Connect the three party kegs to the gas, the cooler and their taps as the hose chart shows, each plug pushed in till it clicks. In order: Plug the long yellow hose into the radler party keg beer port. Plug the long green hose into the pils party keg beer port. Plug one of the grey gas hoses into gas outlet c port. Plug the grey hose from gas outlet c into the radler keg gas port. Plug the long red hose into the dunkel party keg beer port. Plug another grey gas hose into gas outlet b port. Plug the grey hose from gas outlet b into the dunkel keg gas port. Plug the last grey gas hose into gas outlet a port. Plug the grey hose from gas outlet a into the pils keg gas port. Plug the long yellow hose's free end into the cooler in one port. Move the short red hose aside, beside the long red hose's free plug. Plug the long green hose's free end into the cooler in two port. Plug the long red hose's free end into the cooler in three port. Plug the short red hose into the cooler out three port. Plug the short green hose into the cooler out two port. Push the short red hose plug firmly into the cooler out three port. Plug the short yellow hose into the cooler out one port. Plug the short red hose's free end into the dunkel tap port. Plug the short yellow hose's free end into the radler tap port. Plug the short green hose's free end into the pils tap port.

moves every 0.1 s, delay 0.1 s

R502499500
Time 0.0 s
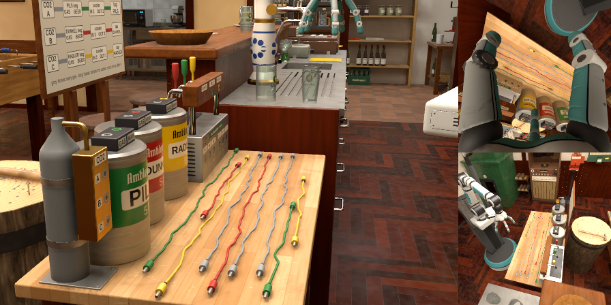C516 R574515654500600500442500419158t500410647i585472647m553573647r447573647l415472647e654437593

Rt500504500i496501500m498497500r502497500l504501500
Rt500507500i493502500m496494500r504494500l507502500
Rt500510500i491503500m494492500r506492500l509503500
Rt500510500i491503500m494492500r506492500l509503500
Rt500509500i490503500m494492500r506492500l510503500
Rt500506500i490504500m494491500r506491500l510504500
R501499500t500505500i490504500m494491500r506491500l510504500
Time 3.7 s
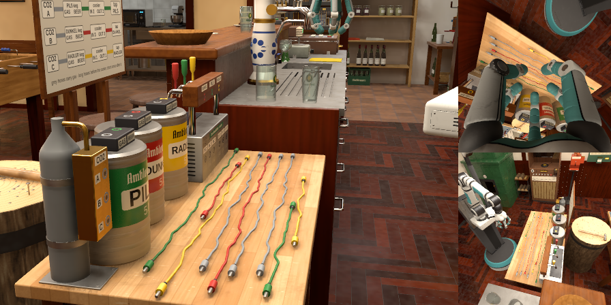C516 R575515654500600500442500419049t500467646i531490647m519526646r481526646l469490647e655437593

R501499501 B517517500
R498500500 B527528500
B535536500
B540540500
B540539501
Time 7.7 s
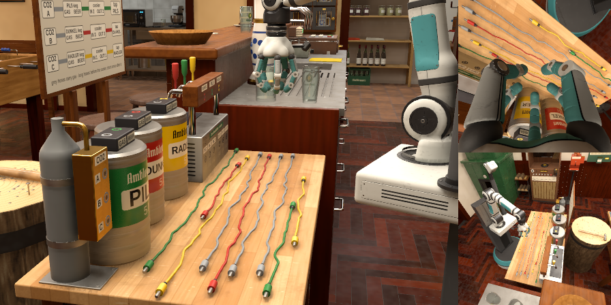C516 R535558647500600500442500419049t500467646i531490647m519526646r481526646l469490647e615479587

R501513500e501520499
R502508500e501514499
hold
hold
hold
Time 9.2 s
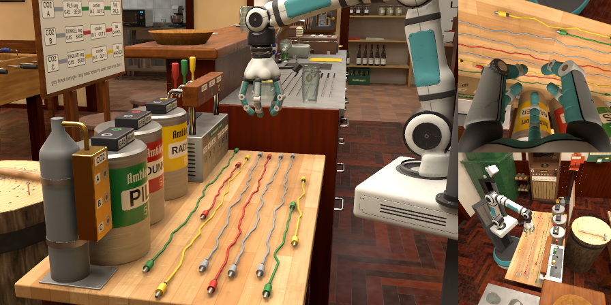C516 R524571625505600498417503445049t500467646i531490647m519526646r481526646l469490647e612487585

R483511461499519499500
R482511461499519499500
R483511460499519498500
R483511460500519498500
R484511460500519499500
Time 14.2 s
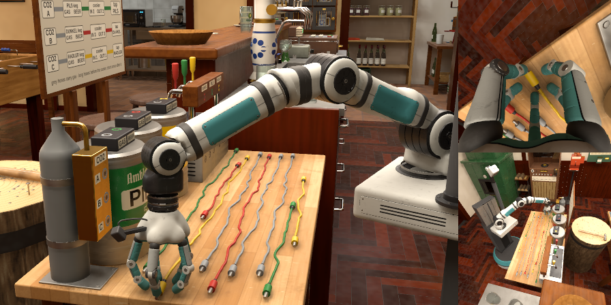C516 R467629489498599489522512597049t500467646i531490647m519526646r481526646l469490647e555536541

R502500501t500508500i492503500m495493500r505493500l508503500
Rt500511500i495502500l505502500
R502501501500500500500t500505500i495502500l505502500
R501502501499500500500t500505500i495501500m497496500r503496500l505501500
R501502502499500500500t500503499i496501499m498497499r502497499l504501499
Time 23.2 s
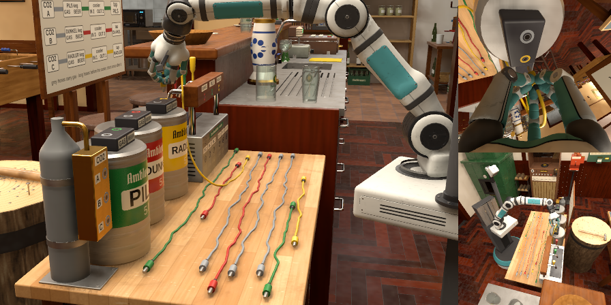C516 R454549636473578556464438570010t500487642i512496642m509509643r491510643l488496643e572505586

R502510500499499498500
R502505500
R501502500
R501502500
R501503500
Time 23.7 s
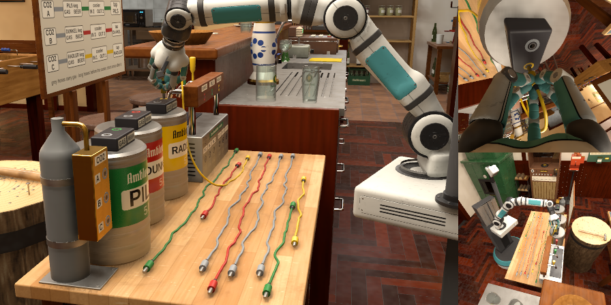C516 R454553635475580555462440570010t500487642i512496643m509509643r491509643l488496643e571505586

R502502500
R502501500
hold
hold
R501503501499500500500t500513492i480507486m485483485r515483484l520507485
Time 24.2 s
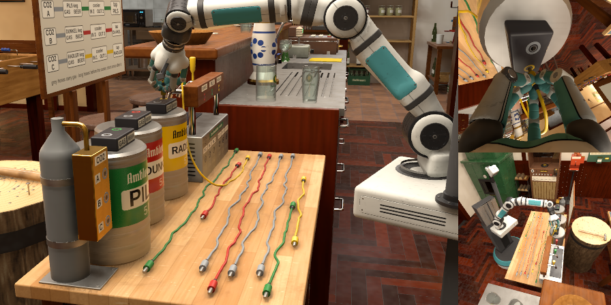C516 R454554635475580555462440570010t500487642i512496643m509509643r491510643l488496643e571505586

R501507501t500514491i478507484m484482483r516482482l522508483
R501511501498500499500i478507484m484481483r516481482
R501514501t500513492
R501513501498500499500
R501514501
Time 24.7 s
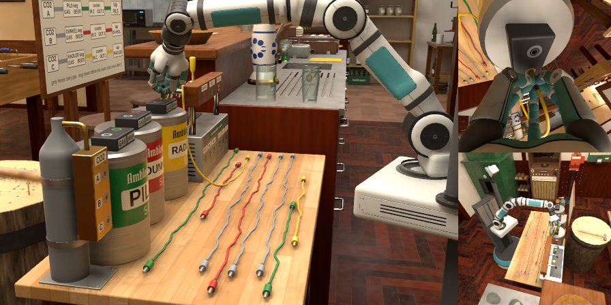C516 R454556635475581554462441571009t500489642i511497642m509509643r491510643l489497643e570506587

R501514500501500499500
R501512499503500501500
R502511498503500501500
R502510498503500501500
R502506499501500499500
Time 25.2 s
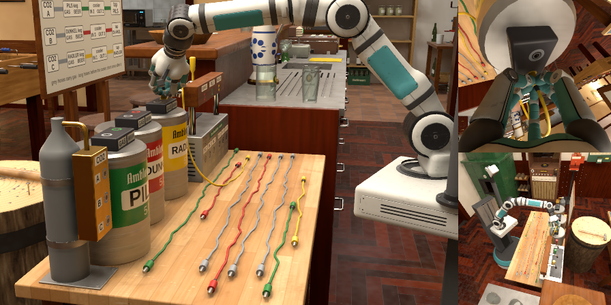C516 R454558635473578556463437569009t500490641i511498642m509511643r491511644l489498642e572505586

R501502500498500498500
R501498501497500498500
R501495501497500499500
R501495501498500499500
R502495500
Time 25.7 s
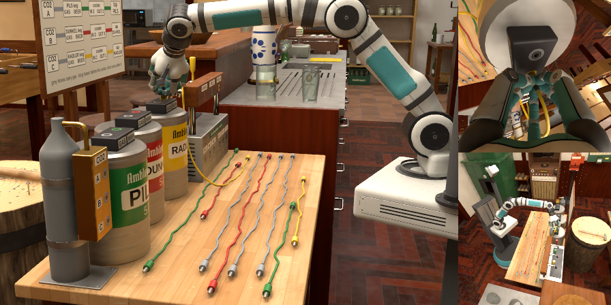C516 R454557635474579555462439570009t500489642i511497642m509510643r491510643l489497643e571505586

hold
Rt500514491i478507483m484481482r517481482l523507483
Rt500513491r516481482l522507483
R502497500t500507495i486505490m489488489r512488489l515505490
R501498500t500494501i502500499m499502498r502501498l499500499
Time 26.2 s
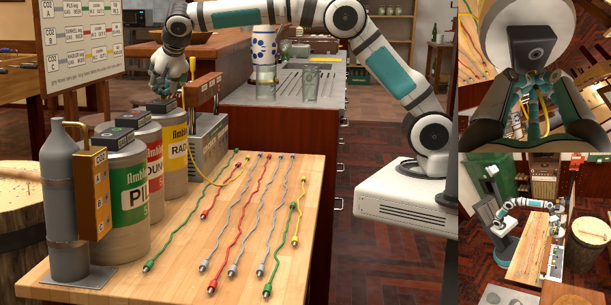C516 R454557635475580554462440571008t500489642i511496643m509509643r491509643l489496643e571505586

Rt500486504i513496504m506512503r494511503l487496503
Rt500485504i515496504m507514503r493513503l485496503
Rt500488504i514496504m507512504r493513504l486496504
R502500500t500496501i506498501m503505501r497506501l494498501
R502499500r499501500
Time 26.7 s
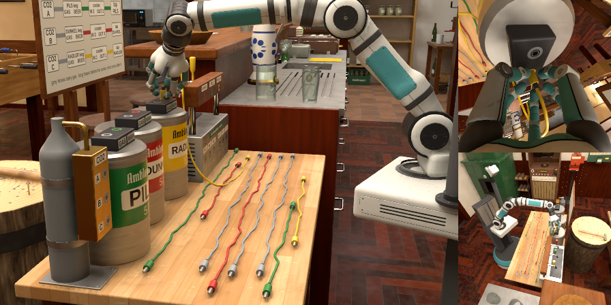C516 R454557635475580555462440570036t500473646i524492646m515521646r485521646l475492646e571505586

Rl501500500
hold
hold
R503494497t500496500i504499500m503503500r498503500l496499500
R505489494t500495500i505498500m503504501r497504500l495499500
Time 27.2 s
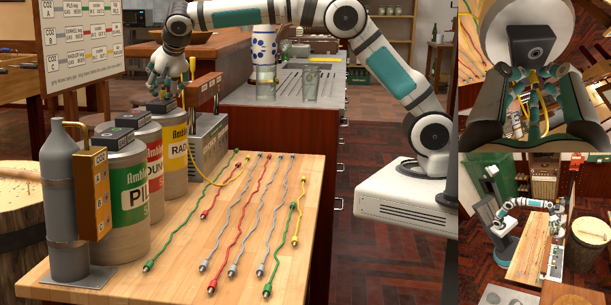C516 R454557635475580555462440570038t500473647i526492646m516522646r484522646l474491647e571505586

R507481488
R509476484t500499500i501499500m501501500r499501500l499500500
R510471481t500497500i503499500m502503500r498503500l497499500
R512469479500501500500t500493500i506498500m504505500r496506500l494498500
R514473474499502501500t500490500i509497500m506508500r495508500l490497500
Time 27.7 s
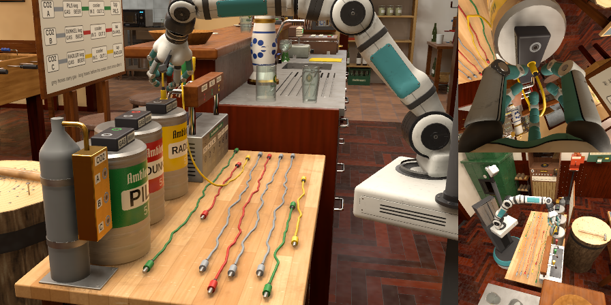C516 R457547628474580555462440570048t500468647i530490646m519526646r481526646l470490647e575502583

R517480467497503502500t500489500i511497500m507509500r494509500l489496500
R520490460494504502500t500489500i511497500m507510500r493509500l489496500
R521500454493505502500t500489500i512497500m507510500r493510500l489496500
R520511452492506502500t500489500i511496500m507510500r493510500l489496500
R518519453491507502500t500489500i511496500m507510500r493510500l488496500
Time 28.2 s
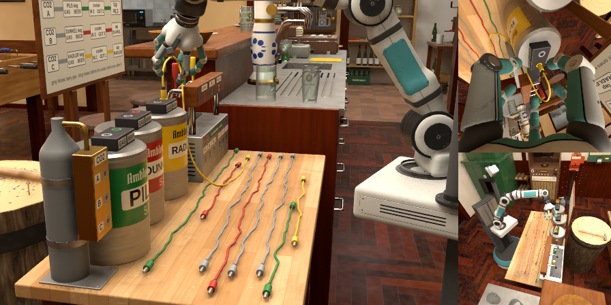C516 R466539609475583550468444576079t500452647i545486646m528538647r472538647l455485647e583496578

R516524455490508501500t500489500i511496500m507510500r493510500l488496500
R514527456491508500500t500489500i512496500m507509500r493510500l488497500
R513529456491508499500t500489500i512496500m507509500r493509500l489497500
R513530456491509499500t500489500i511496500m507509500r493509500l489497500
R512530457491509498500t500489500i511496500m507510500r493509500l489496500
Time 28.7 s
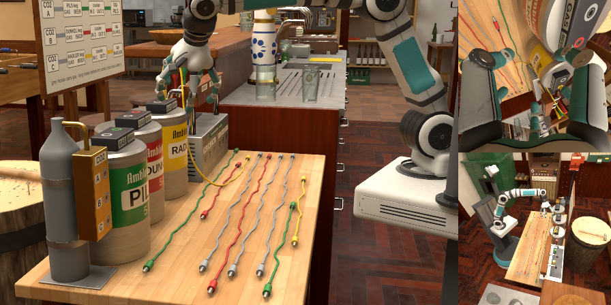C516 R474553583480589540481456588114t500434647i562480647m538552647r462553647l438480647e587495573

R511530457491509498500t500489500i511497500m507510500r493510500l489496500
R510531457491509497500t500490500i509497500m506508500r494508500l491497500
R510531457491509497500
R509531457491510497500t500498500
R509530457492510497500i501500500
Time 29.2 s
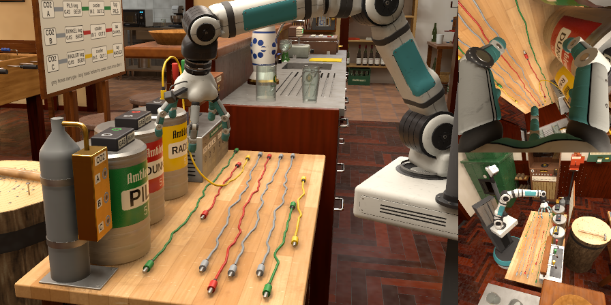C516 R479570559490595528496471596147t500418647i577475647m548566647r452566647l423475647e584497567

R509530457492510497500
R508530456491510497500
R507531457491509496500
R506532458492509496500
R505534459492510497500
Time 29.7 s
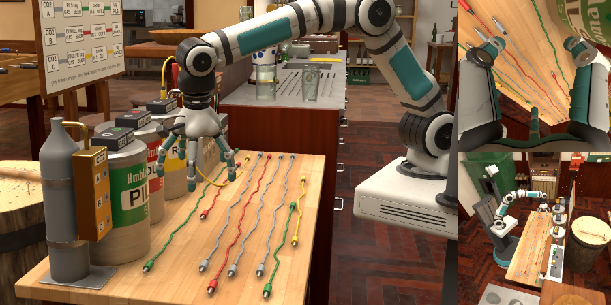C516 R483588535500599515513486598148t500418647i578475647m548566647r452566647l422475647e577503560

R503535460492510497500
R501533465493508497500
R498532471494507498500
R495528480495506499500
R492525488496504499500
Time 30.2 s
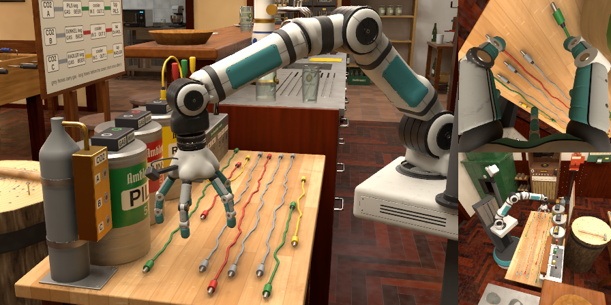C516 R484606514508600502529496596148t500418647i578475647m548566647r452566647l422475647e568512553

R485527497
R480529503
R486519504
hold
hold
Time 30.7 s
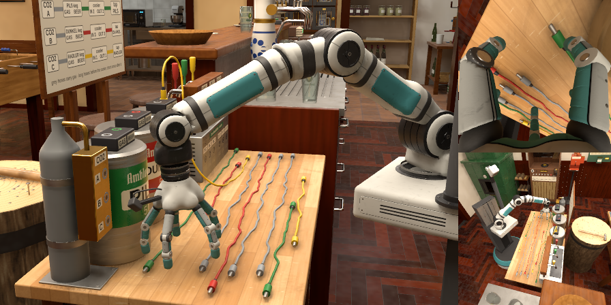C516 R476621512509600498532499595148t500418647i578475647m548566647r452566647l422475647e559523550

hold
R501499500
hold
R499503501
R494509503
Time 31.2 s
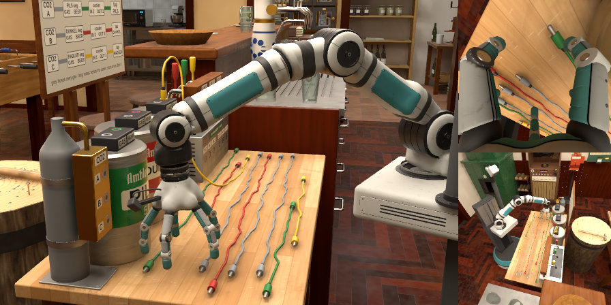C516 R476620512509600498532499595148t500418647i578475647m548566647r452566647l422475647e559523550

R493513504
R496513502
R500510500
R501507500
R505503499500500500500
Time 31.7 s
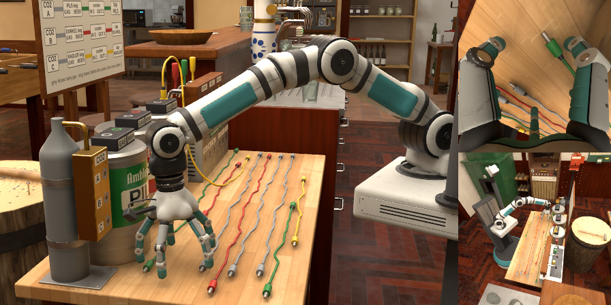C516 R473627513509600498532499595148t500418647i578475647m548566647r452566647l422475647e556527550

R512498497500500498500
R517495496499500496500
R518496496499500496500
R518496496499500495500
R518495495499500495500
